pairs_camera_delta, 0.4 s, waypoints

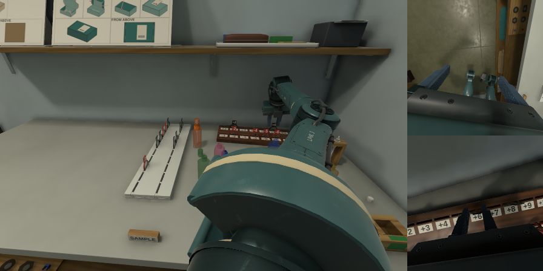R 327 -58 816, 16 65 74, 98 -3 -19, 28. L -518 165 31, 0 87 49, 39 -45 80, 110. Base. Head -67 29. Camera 407, 0 -87 -49

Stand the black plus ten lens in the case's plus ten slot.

R: position x=-16 y=-27 z=-16 rotation rx=+1.8 ry=-6.2 rz=-1.9 grip=+6 | base forward=+0 left=+0 turn_left=+0.0
